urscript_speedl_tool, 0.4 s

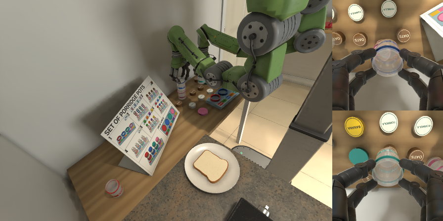R 145 542 921, -6 100 6, -71 -1 -70, 35, tips 19 -25 146, 18 26 146, -18 26 146, -18 -25 146. L 2 501 819, -1 100 0, -79 0 -61, 34, tips 19 25 146, 18 -25 146, -18 -26 146, -18 26 146. Base. Camera 673, -12 67 74, 98 17 0

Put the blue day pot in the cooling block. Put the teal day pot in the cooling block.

speedl(in_tool([0.200, -0.104, -0.018, 0.00, 0.00, 0.00]), a=5) # right
rq_move(215) # right
set_thumb([0.000, 0.000, 0.000]) # right
set_index([0.000, 0.000, 0.000]) # right
set_middle([0.000, 0.000, 0.000]) # right
set_ring([0.000, 0.000, 0.000]) # right
speedl(in_tool([0.134, -0.169, 0.035, 0.00, 0.01, -0.14]), a=5) # left
rq_move(215) # left
set_thumb([0.000, 0.000, 0.000]) # left
set_index([0.000, 0.000, 0.000]) # left
set_middle([0.000, -0.003, 0.000]) # left
set_ring([0.000, 0.003, 0.000]) # left
set_base([0.000, 0.000, 0.000])
